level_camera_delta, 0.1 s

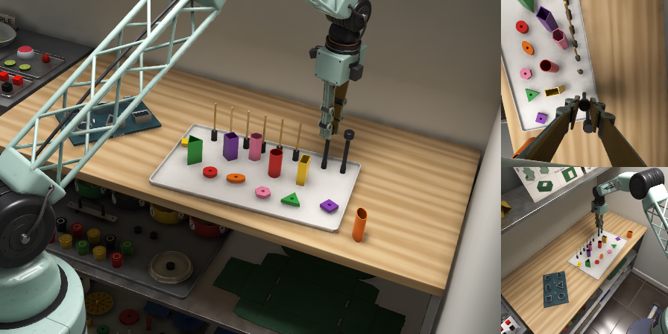R 286 998 1629, 0 100 0, 62 0 79, 26. Base. Camera 1987, 4 57 82, 100 -7 0

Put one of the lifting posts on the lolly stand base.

R498482499500500500474 B500500500
